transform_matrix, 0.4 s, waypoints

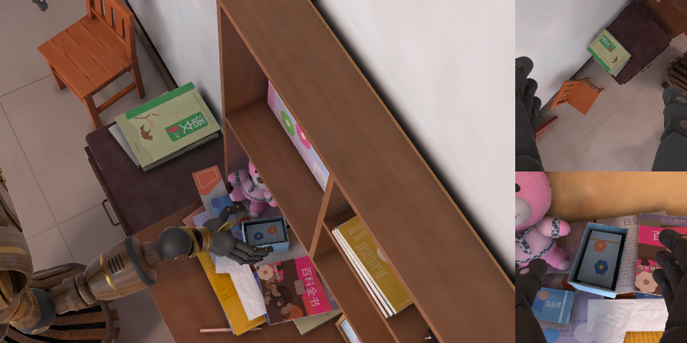R 621 -205 182, 81 0 -58, 0 -100 0, 113, tips 0 -67 145, 23 64 146, 0 64 146, -23 64 146. L 419 373 604, 42 -8 -91, -68 -69 -25, 126, tips 0 76 145, 23 -74 147, 0 -74 147, -23 -74 147. Camera 341 -761 1874, 19 37 -91, 90 -43 2
right matrix: 0.583 -0.004 0.812 0.621 -0.006 -1.000 -0.001 -0.205 0.812 -0.004 -0.583 0.182; gripper: 0.113; thumb: 0.000 -0.067 0.145; index: 0.023 0.064 0.146; middle: 0.000 0.064 0.146; ring: -0.023 0.064 0.146
left matrix: 0.607 -0.676 0.417 0.419 -0.717 -0.692 -0.079 0.373 0.343 -0.251 -0.905 0.604; gripper: 0.126; thumb: 0.000 0.076 0.145; index: 0.023 -0.074 0.147; middle: 0.000 -0.074 0.147; ring: -0.023 -0.074 0.147

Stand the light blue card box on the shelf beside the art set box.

right matrix: 0.579 -0.013 0.815 0.632 -0.005 -1.000 -0.012 -0.201 0.815 0.003 -0.579 0.159; gripper: 0.102; thumb: 0.000 -0.062 0.146; index: 0.023 0.061 0.147; middle: 0.000 0.061 0.147; ring: -0.023 0.061 0.147
left matrix: 0.607 -0.676 0.418 0.419 -0.717 -0.692 -0.079 0.373 0.343 -0.251 -0.905 0.604
